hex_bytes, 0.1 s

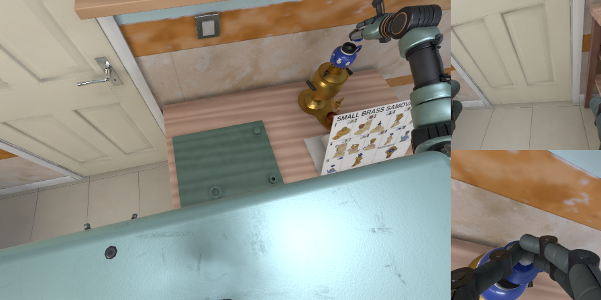R 467 461 666, 3 62 78, 85 -43 30, 1, tips 0 -11 145, 12 2 144, -12 13 147. L -409 763 52, -40 42 82, 91 30 29, 126, tips 0 75 145, 12 -74 147, -12 -74 147. Base. Camera 867, 0 91 41, 100 0 0

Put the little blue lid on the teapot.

7DE7F08148087F4800FFF800800800800800800800800800800800800800800800000800800800800800800800800800800800800
